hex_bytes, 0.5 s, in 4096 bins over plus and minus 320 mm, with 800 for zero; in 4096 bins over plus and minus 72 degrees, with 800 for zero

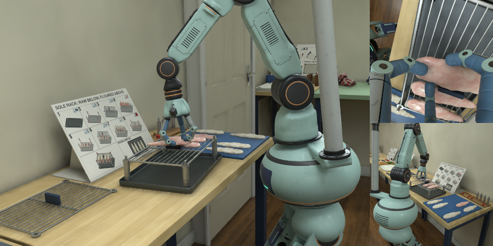R -23 365 1286, 14 99 -9, -82 17 55, 38, tips 0 -15 130, 30 14 137, -30 14 136. Base. Camera 495, -1 23 97, 100 4 0

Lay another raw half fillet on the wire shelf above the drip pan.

80481D8D077D8097CAD4E8007DA81F81780A8117EE807810800800800
